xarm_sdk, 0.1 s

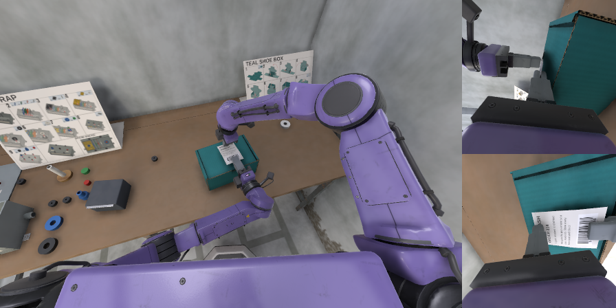R 578 -5 942, 19 8 -98, -91 -35 -20, 0. L 491 -39 937, 93 37 -5, -5 -2 -100, 0. Base. Head -3 56. Camera 121 -3 1537, 56 -3 -83, -5 -100 0
right.set_servo_cartesian([578.2, -4.7, 941.5, -168.4, 0.2, -68.9])
right.set_gripper_position(0)
left.set_servo_cartesian([491.2, -39.0, 936.5, -92.9, 0.1, -68.4])
left.set_gripper_position(2)
base.move(0.0, 0.0, 0.0)
head.move(-2.8, 56.2)

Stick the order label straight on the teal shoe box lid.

right.set_servo_cartesian([578.2, -4.7, 931.3, -168.0, -0.1, -68.3])
left.set_servo_cartesian([491.1, -39.5, 936.6, -92.8, 0.1, -68.4])
left.set_gripper_position(3)
